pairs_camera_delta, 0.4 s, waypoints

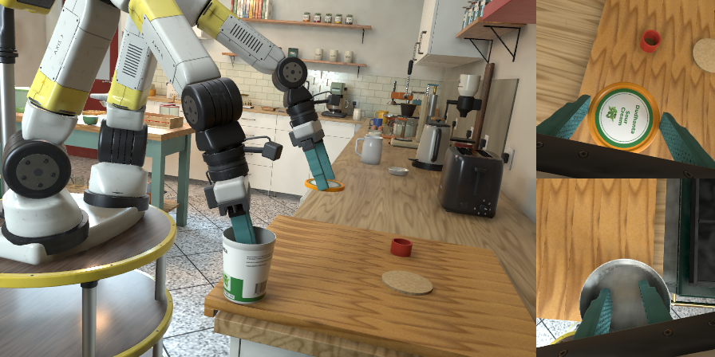R -29 132 766, 22 95 22, 1 23 -97, 37. L 138 3 1084, 34 94 10, -27 20 -94, 97. Camera 393, 9 -97 -23

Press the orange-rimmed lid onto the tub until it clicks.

R: position x=+2 y=-12 z=-3 rotation rx=+0.3 ry=-0.5 rz=+0.0 | L: position x=-4 y=+2 z=-10 rotation rx=-0.2 ry=+2.4 rz=+0.6 grip=-13
